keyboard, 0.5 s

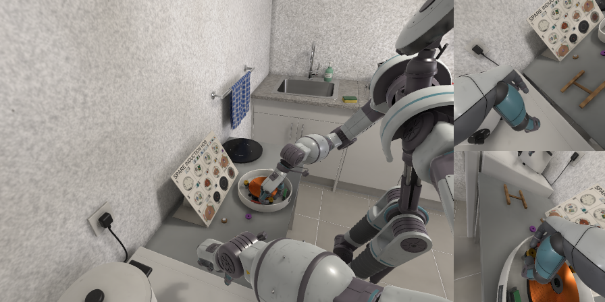R 175 876 854, -1 100 4, -89 1 -46, 13, tips 24 34 133, 26 82 135, 9 54 92. L -66 747 434, -1 100 0, 77 1 -63, 50, tips 21 -10 153, 21 -106 155, 8 -54 93. Base. Camera 1702, -2 56 83, 100 4 0

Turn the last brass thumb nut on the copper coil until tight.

R> f2 s3 q52 l1 L> x1
